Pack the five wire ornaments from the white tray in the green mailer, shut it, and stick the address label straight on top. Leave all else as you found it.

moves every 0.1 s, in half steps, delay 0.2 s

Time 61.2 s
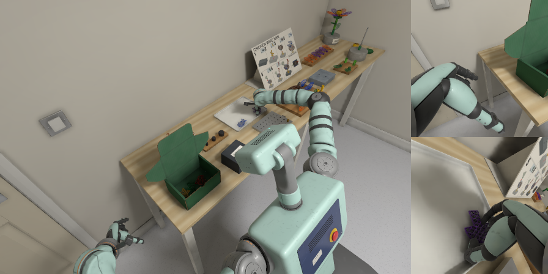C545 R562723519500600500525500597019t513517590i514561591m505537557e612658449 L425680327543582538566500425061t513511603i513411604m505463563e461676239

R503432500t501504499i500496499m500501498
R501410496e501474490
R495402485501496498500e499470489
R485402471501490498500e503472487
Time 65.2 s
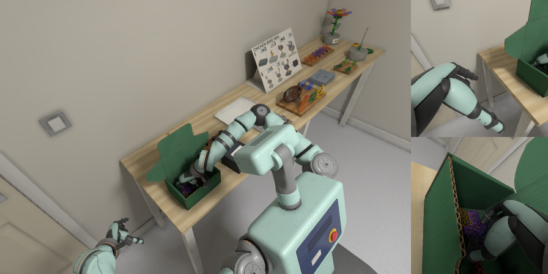C545 R463719388500600500400500506019t514518590i514560591m505538554e545653429 L425680327543582538566500425061t513511603i513411604m505463563e461677239

hold
hold
hold
hold
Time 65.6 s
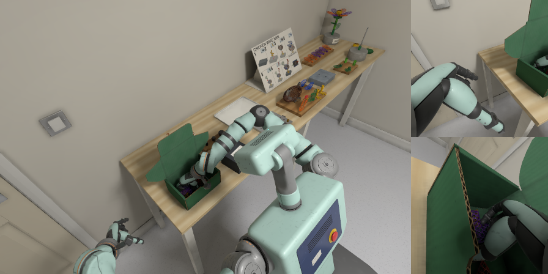C545 R463721388499600499400499506018t514518590i514560591m505538554e544655430 L425680327543582538566500425061t513511603i513411604m505463563e461677239

hold
R503496503
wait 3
Rt500501500i500497500
Rt501500500i500499500
Rt500499500i500501500
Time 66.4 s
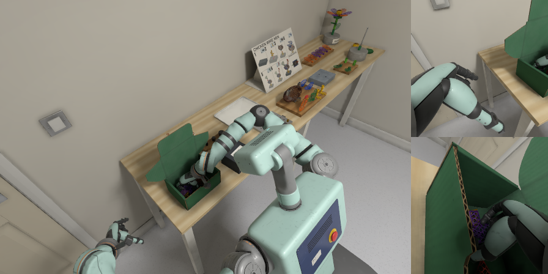C545 R463721389499600499400499506018t514518591i514560591m505538554e545655430 L425680327543582538566500425061t513511603i513411604m505463563e461677239

Rt500498500i500502500
Rt499497500i500503500
Rt499497500i500503500
Rt498494500i499506500m500499503
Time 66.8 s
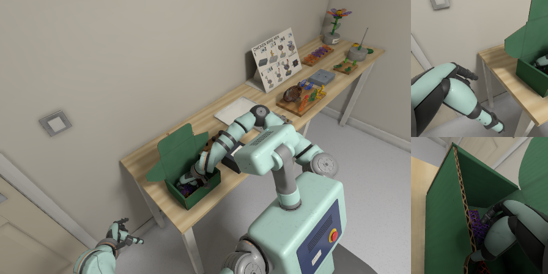C545 R463720389499600499400499506020t514517591i514561592m505538554e545655430 L425680327543582538566500425061t513511603i513411604m505463563e461677239

Rm500499506
Rt500497500m500499506
Rm500500505
R503482500m500500503
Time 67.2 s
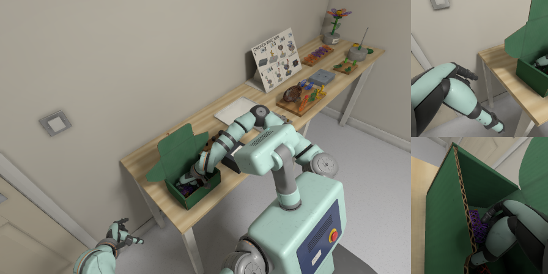C545 R463721389499600500400499506028t512511591i513567592m505537556e545655430 L425680327543582538566500425061t513511603i513411604m505463563e461677239

R503454500
R504426498m500500501
R504406498
R507398504
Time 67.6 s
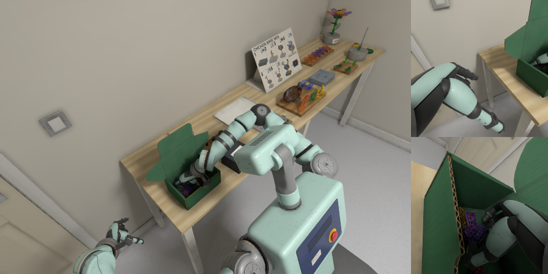C545 R463716389499600500400499506029t513510591i513568592m505536561e546653430 L425680327543582538566500425061t513511603i513411604m505463563e461677239

R516400511500502500500
R535422530500506500500
R558458552500508500500
R575482567500510500500e575486541
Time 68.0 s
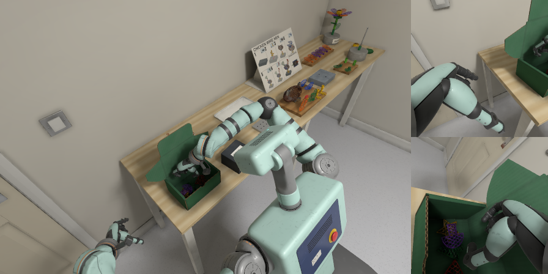C545 R464695390499600500400499506029t513510591i513568592m505536562e551643429 L425680327543582538566500425061t513511603i513411604m505463563e461677239

R581494572501512498500
R582498570501512498500
R580500569500512497500
R579500570498512499500
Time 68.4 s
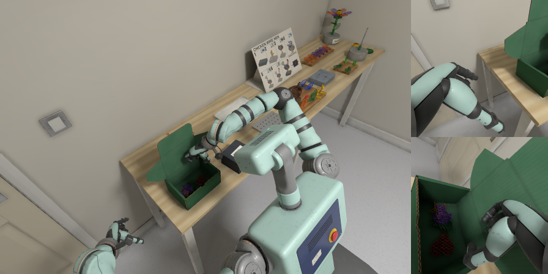C545 R479690403499600500401499514029t513510591i513568592m505536562e568639436 L425680327543582538566500425061t513511603i513411604m505463563e461677239

R579500573500510500500
R578502575501510498500
R574504577500512497500
R567506581500512497500
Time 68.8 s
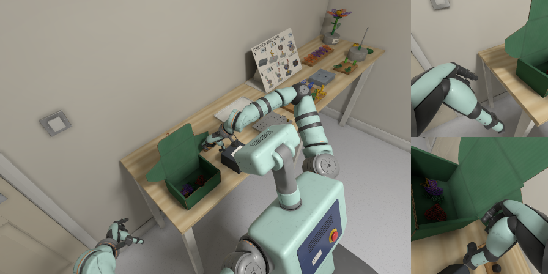C545 R496690418498600500402498522029t513510591i513568592m505536562e588642444 L425680327543582538566500425061t513511603i513411604m505463563e461677239

R559506588501512498500e570522505
R554510591501512498500e560522501
R548512594501512498500e547524501
R541514596500512500500
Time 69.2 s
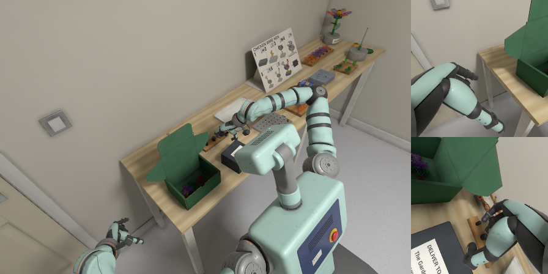C545 R510691436499600500405499530029t513510591i513568592m505536562e606647446 L425680327543582538566500425061t513511603i513411604m505463563e461676239

R537514598500512500500
R537514598501512498500
R537512595503512500500
R537514595502512501500
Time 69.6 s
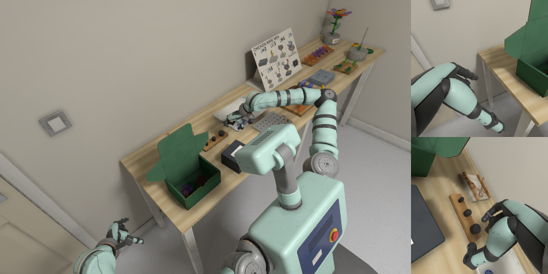C545 R520695458499600499408500539029t513510591i513568592m505536562e616652446 L425680327543582538566500425061t513511603i513411604m505463563e461677239

R536514597500512500500
R536514597501512498500
R536514597503512500500e489508507
R531512584502510501500
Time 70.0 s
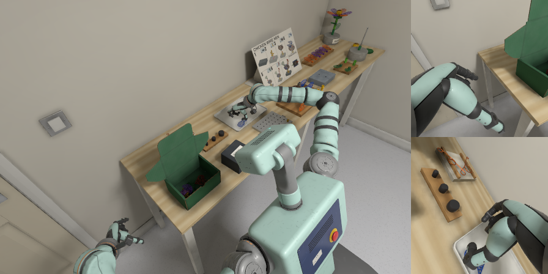C545 R528698479499600499412500547029t513510591i513568592m505536562e619656446 L425680327543582538566500425061t513511603i513411604m505463563e461677239

R525508566502508501500
R517504541503506500500
R508498518
hold
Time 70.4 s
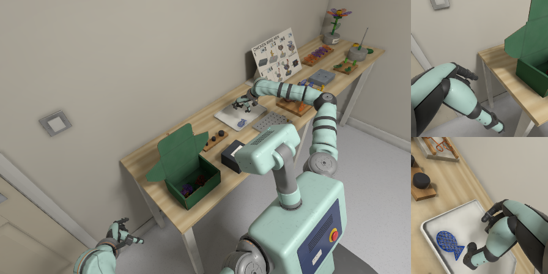C545 R535702498499600499415500553029t513510591i513568592m505536562e618658447 L425680327543582538566500425061t513511603i513411604m505463563e461677239

hold
hold
hold
hold
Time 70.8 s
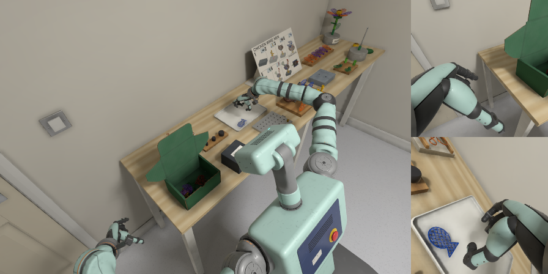C545 R535702500499600500416499554029t513510591i513568592m505536562e617659448 L425680327543582538566500425061t513511603i513411604m505463563e461677239

R501498496
hold
R501496498
hold
hold
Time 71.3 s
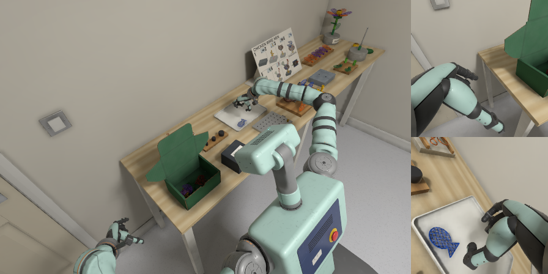C545 R535702500499600500416499554029t513510591i513568592m505536562e617659448 L425680327543582538566500425061t513511603i513411604m505463563e461677239

R503524497t500503500i500497500
R505550497t501505500i501495500
R505568497t501506500i501495500
R505574497t501503500i500498500
R504560498t500501499i500498499
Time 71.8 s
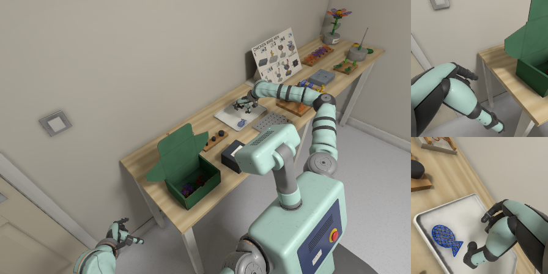C545 R536708500499600500416499554026t513512591i513566592m505536562e618660448 L425680327543582538566500425061t513511603i513411604m505463563e461677239

R501538498t500499500i500499500
R497522500t500498500i500499500
R497512500t500501500i500496500m500500499
R497504500t500500499i500499500m500500501
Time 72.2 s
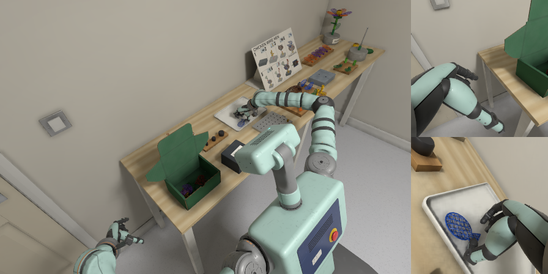C545 R536721500499600500416499554021t513515590i514563591m505536562e618664449 L425680328543582538566500425061t513511603i513411604m505463563e461677239

Rt500503499i500497499m500500499
Rt500501500i500502500m500500501
hold
hold
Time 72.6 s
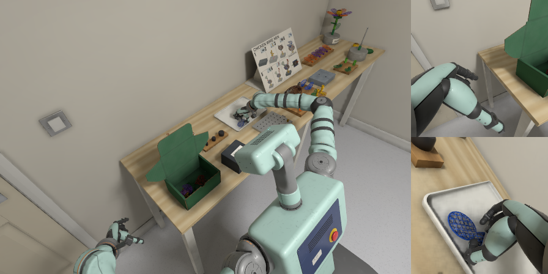C545 R535723500499600500416499554020t513516590i514560591m505536562e617665449 L425680327543582538566500425061t513511603i513411604m505463563e461677239

Rt500502500i500497500
Rt501505500i500495500
hold
Ri501495500
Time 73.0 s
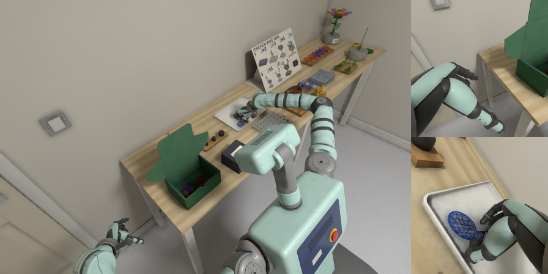C545 R535723500499600500416499554018t513517590i514560591m505536563e617665449 L425680327543582538566500425061t513511603i513411604m505463563e461677239

Rt500502500i500495500
Rt500502500i500495500
Rt500502500i500495500
Rt501503500i501495500
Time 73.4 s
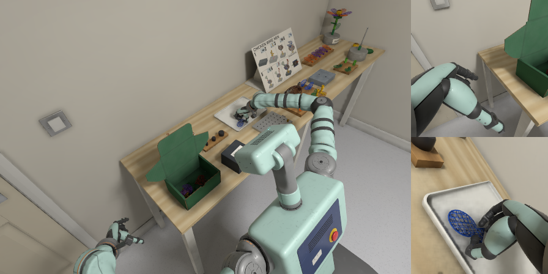C545 R535723500499600500416499554011t514522590i515554591m505536563e617665449 L425680327543582538566500425061t513511603i513411604m505463563e461677239

Rt501503500i501495500
Rt500504500i500497500
Rt500500499i500499499m500500499
Rt500502498i500498498m500500497
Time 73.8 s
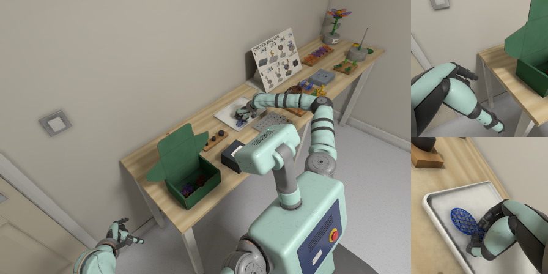C545 R535723500499600500416499554006t515525591i515549592m505536563e617665449 L425680327543582538566500425061t513511603i513411604m505463563e461677239

hold
Rt500503499i500498499m500500497
Rt500501500i500498500m500500497
hold
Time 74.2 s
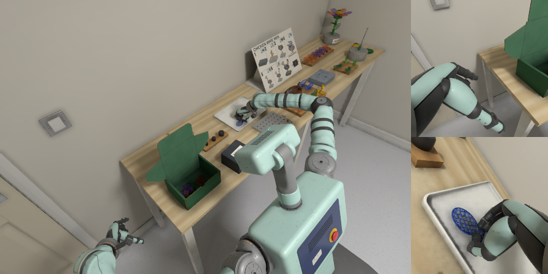C545 R535723500499600500416499554004t515526590i515549591m506537560e617665449 L425680327543582538566500425061t513511603i513411604m505463563e461677239

hold
R503480500e493490499
R503458500
R501430498
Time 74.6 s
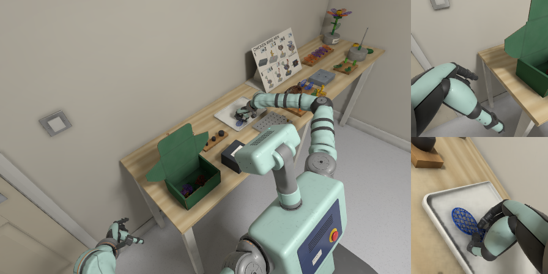C545 R535723500499600500416499554004t515526590i515549592m506537557e617665449 L425680327543582538566500425061t513511603i513411604m505463563e461677239

R501412496
R496402486498502499500
R491402471498504499500
R482420445498508499500
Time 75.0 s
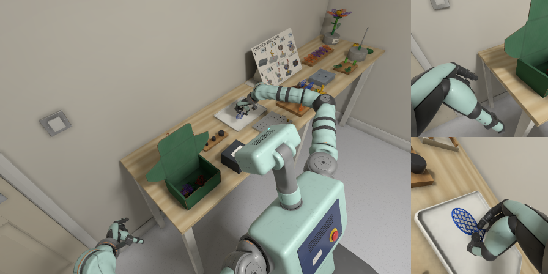C545 R535707500499600500416499554004t515526590i515549592m506537557e618661448 L425680327543582538566500425061t513511603i513411604m505463563e461676239

R474444420497510497500
R469468405497512497500e491472492
R465484399495514496500
R465488399495514496500i500497498
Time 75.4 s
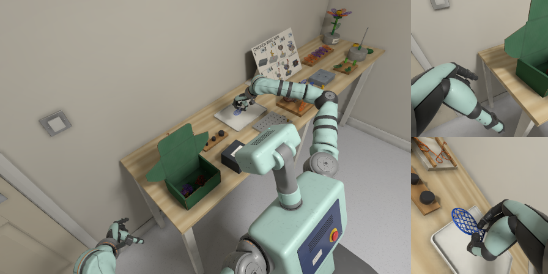C545 R530692486501600499420501560004t515526590i515549592m506537557e618655446 L425680327543582538566500425061t513511603i513411604m505463563e461676239

R465490399494514498500t500503499i501496498m500500499
R465492399494514498500i501495498m500501498
R465490399495514496500
R465490399495514496500m500501498
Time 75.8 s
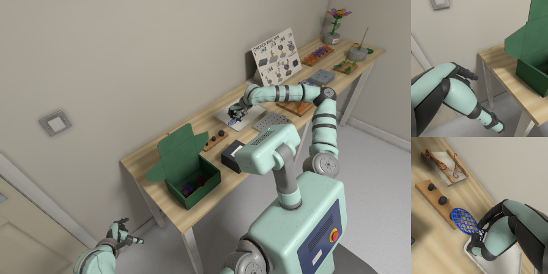C545 R522690464503600496427505568004t515526590i515548591m506537557e614649445 L425680327543582538566500425061t513511603i513411604m505463563e461677239

R462490399494514498500e436456485
R457492403496514499500e426452479
R453492404496514499500
R446494409494514498500
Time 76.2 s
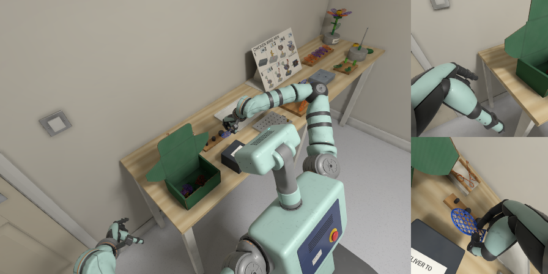C545 R513689441505600493435509575005t514526590i515548592m506538555e602641443 L425680327543582538566500425061t513511603i513411604m505463563e461677239

R439494414495514496500
R433496419495514496500
R429496423496514499500
R426496426496514499500
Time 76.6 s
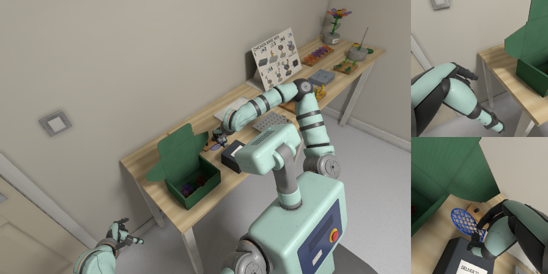C545 R500688422507599490444513582005t514526590i515548592m506538554e583631436 L425680327543582538566500425061t513511603i513411604m505463563e461676239

R429502429496514499500e405504445
R439528439497512500500e415526464
R454560455497508500500
R475584476
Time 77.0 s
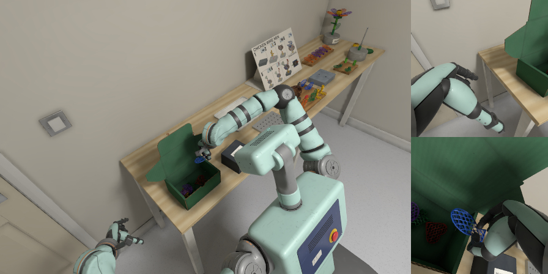C545 R483689405508599486453516587005t514526590i515548592m506538554e561628423 L425680327543582538566500425061t513511603i513411604m505463563e461676239

R495596493
R504588501
R504572501
R504554501i501497498
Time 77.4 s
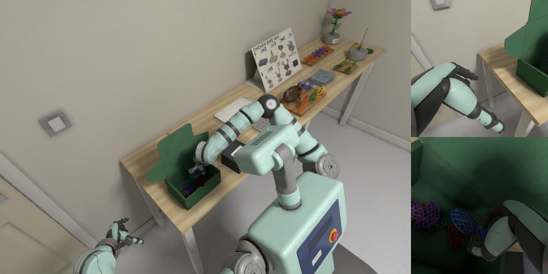C545 R478709401508599485456517588005t514526590i515548592m506538554e549636420 L425680327543582538566500425061t513511603i513411604m505463563e461676239

R503536500t500502499i500498499m500499501
R503516500
Rm500499502
hold
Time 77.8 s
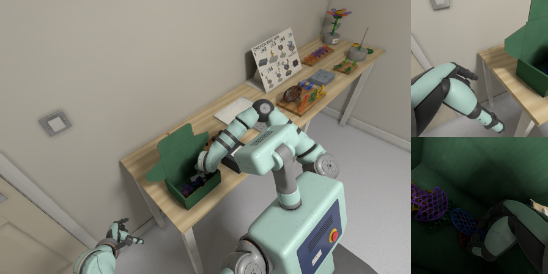C545 R478720401508599485456517588004t514526590i515548592m506537555e545642422 L425680327543582538566500425061t513511603i513411604m505463563e461677239

R502496501
hold
Rt500501500i500499500
Rt500499500i500501500
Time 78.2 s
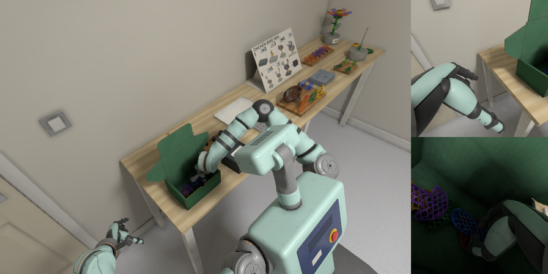C545 R478720401508599485456517588004t514526590i515548592m506537556e545642422 L425680327543582538566500425061t513511603i513411604m505463563e461676239

Rt500498500
Rt500498500i500502500
Rt500497500i500503500m500500499
Rt500494501i499509500m500500502
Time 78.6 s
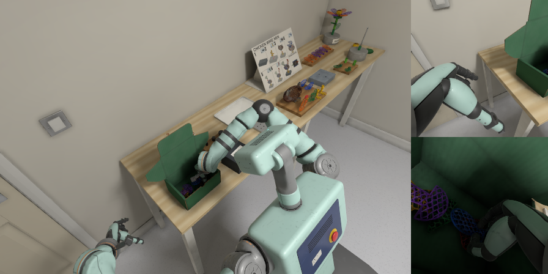C545 R478720401508599485456517588006t514524591i515549592m506537557e545642422 L425680327543582538566500425061t513511603i513411604m505463563e461676239

Rt499489500i498513499m500500504
Rt499490501i498513499m500500505
Rt499495499
Rm500500502
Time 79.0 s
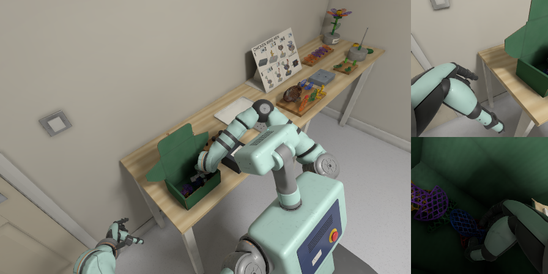C545 R478720401508599485456517588019t514516591i514560592m506536559e545642422 L425680327543582538566500425061t513511603i513411604m505463563e461676239

hold
R503494500
R503472500
R503446500
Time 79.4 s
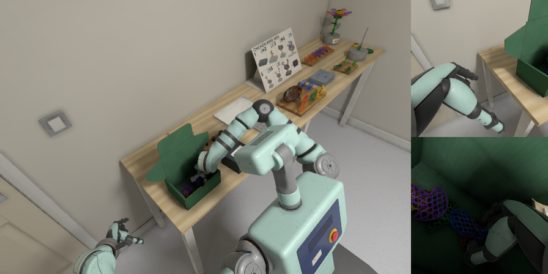C545 R478720401508599485456517588025t513513590i513566591m506536562e545642422 L425680327543582538566500425061t513511603i513411604m505463563e461676239

R504424498
R504408498
R504400498
R508402499
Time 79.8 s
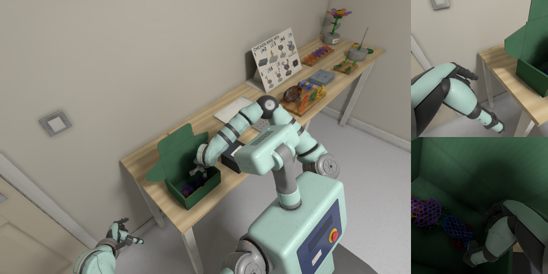C545 R478707401507599485456517588025t513513590i513566591m506536562e548637421 L425680327543582538566500425061t513511603i513411604m505463563e461677239

R528410495
R550422490e541476511
R570434486e546488526
R577446487e549490526
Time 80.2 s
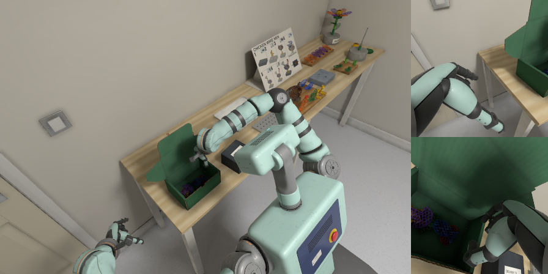C545 R482687400507599485455517588025t513513590i513566591m506536562e556628419 L425680327543582538566500425061t513511603i513411604m505463563e461676239

R567460489e541494520
R550470490e527498515
R528482495e511502509
R510494498
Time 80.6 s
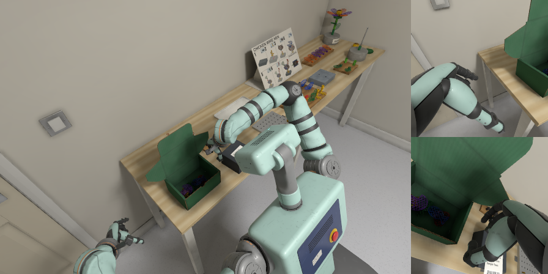C545 R497677397507599485455516588025t513513590i513566591m506536562e567625423 L425680327543582538566500425061t513511603i513411604m505463563e461676239

hold
R503498500
hold
hold
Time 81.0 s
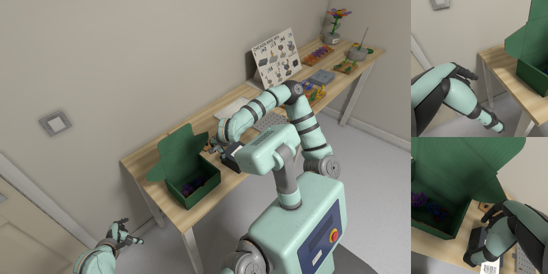C545 R498676397507599485456517588025t513513590i513566591m506536562e569625424 L425680327543582538566500425061t513511603i513411604m505463563e461676239

R504496501
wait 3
R504492498 L504492498
R505480497e507474485 L505478497e496492502
R508464497502500501500e514450475 L505464497502500501500e497476500
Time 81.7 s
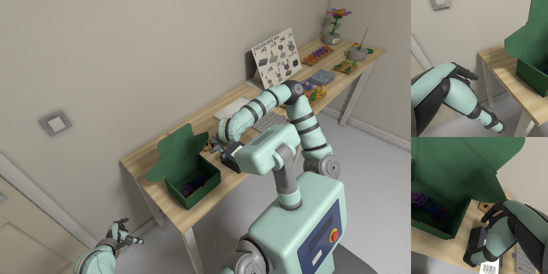C545 R499675397508599485456517588025t513513590i513566591m506536562e569625425 L425680327543582538566500425061t513511603i513411604m505463563e461676239

R508452494e515440473 L507452495e498458499
R507446495e511442475 L507444495e497452500
R503446500e510444477 L504444498e496448502
R500454503e507450482 L503454503e500446500
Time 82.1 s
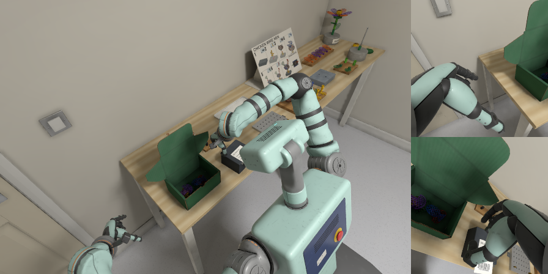C545 R500667396507599486455516588025t513513590i513566591m506536562e572615420 L426672326543582539566501425061t513511603i513411604m505463563e461672239

R502460504e505456485 L502460504e503448497
R502460501e505458485 L502458501502500501500e501452498
R503462500e503460487 L503460500e503454497
R503466500e502462489 L503464500e503454497
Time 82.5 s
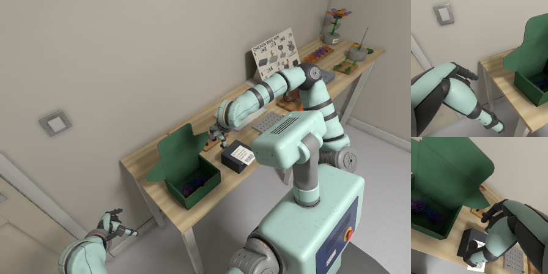C545 R500657396507599486455516588025t513513590i513566591m506536562e575603415 L426662327543582539566501425061t513511603i513411604m505463563e461660238

R503464500e501462490 L503462500e501452498
R502460501e502460489 L503460500e501450498
R503460503e502460489 L502460501e500448500
R503464503e501462490 L502464501e500450500
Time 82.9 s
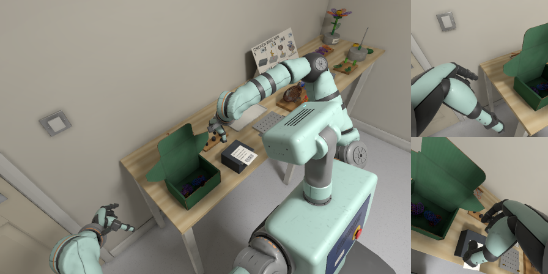C545 R499649396507599486455516588025t513513590i513566591m506536562e576594412 L426654327543582539566502425061t513511603i513411604m505463563e462651237

R502466501e499462489 L502464501497500500500e500450500
R502470501e498464490 L502468501e500452500
R500480503e495472493 L502478501e501462498
R500492503498500499500e494488498 L502492501e499484502
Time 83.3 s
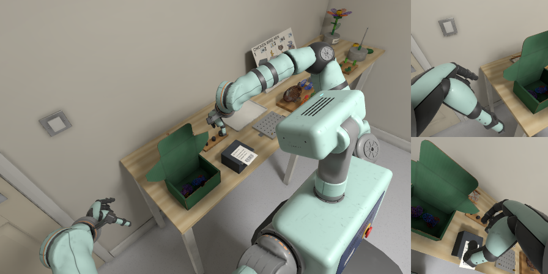C545 R499641397507599486455516588025t513513590i513566591m506536562e577584409 L426646327543582538566501425061t513511603i513411604m505463563e462640237

L502498501500498500500e497498503
Le497504503
L503494500500500500500
hold
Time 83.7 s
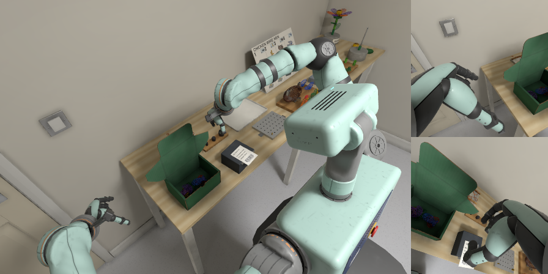C545 R499640397508599485456517588025t513513590i513566591m506536562e576581408 L425645327543582538566500425061t513511603i513411604m505463563e462635237

hold
R504496498t500499504i499503505
Rt501493510i499510511
Rt502485513i499518512
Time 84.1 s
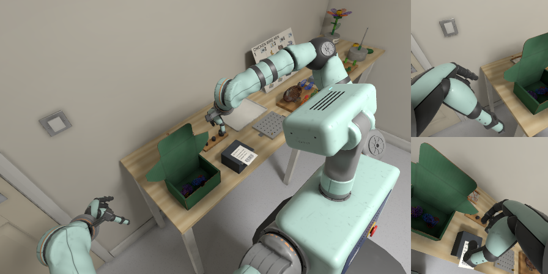C545 R499640397508599485456517588025t513513590i513566591m506536562e577581408 L425645327543582538566500425061t513511603i513411604m505463563e462636237

Rt501480509i501519507
Rt500484503i501511502 L504494501
Rt498491500i501504500
hold
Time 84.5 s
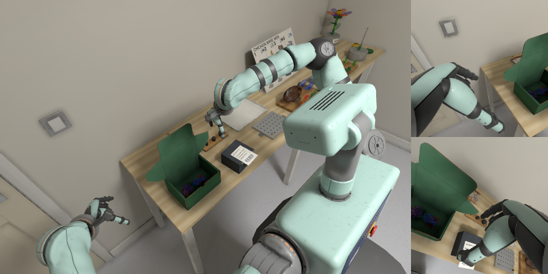C545 R499640397508599485456517588053t515496604i512587604m506536562e576581408 L425645327543582538566500425061t513511603i513411604m505463563e462636237

Rt499498500
hold
L503510500504498493500
L506540505511494472500e496540499
L514572517519490450500e495572503
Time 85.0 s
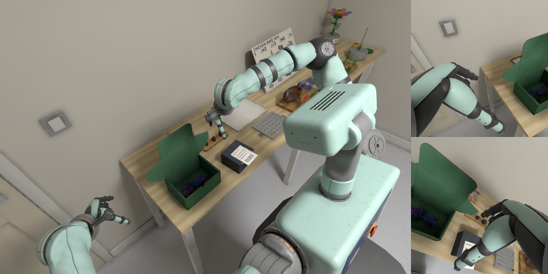C545 R499640397508599485456517588061t513489603i513589604m506536562e576581408 L425645327543582538566500425061t513511603i513411604m505463563e462635237

L525592535522490437500e495586509
L536592547521492436500e496592517
L538568545516496448500
L528534529510498469500
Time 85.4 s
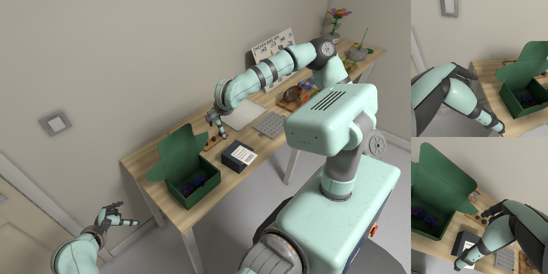C545 R499640397508599485456517588060t513489603i513589604m506536562e576581408 L429659332564558550568486428061t513511603i513411604m505463563e461649238

L512508510503500490500
L506498500
hold
hold
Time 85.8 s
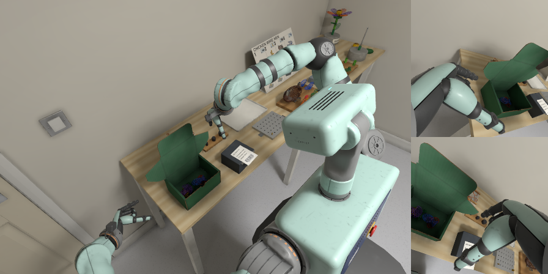C545 R499640397508599485456517588060t513489603i513589604m506536562e577581408 L434669339576536554564474428061t513511603i513411604m505463563e461659240

R503498500
R503502500496500502500
R503512497490496502500
R502522491485494503500e497528531
